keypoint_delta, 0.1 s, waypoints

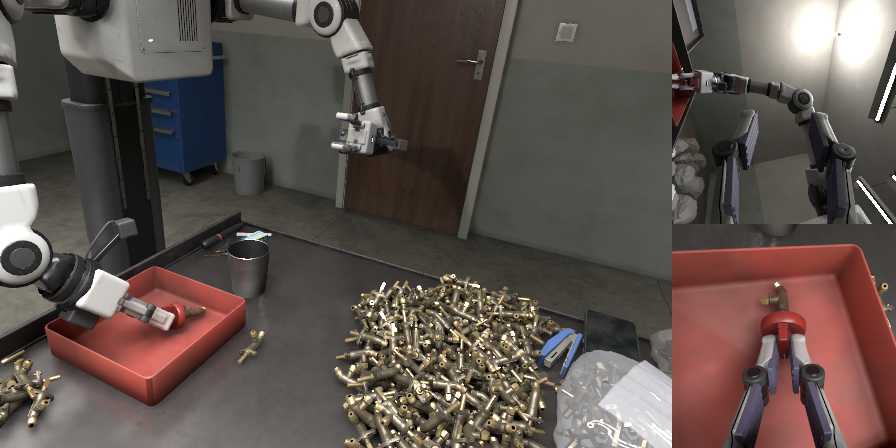R -238 425 544, 56 70 44, 77 -24 -59, 9. L 26 201 887, -44 -28 -86, 9 -96 27, 45. Camera 459, 3 42 91, 100 -7 0

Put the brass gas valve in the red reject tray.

R501500499482504514513495490 L500499500500502499499502500
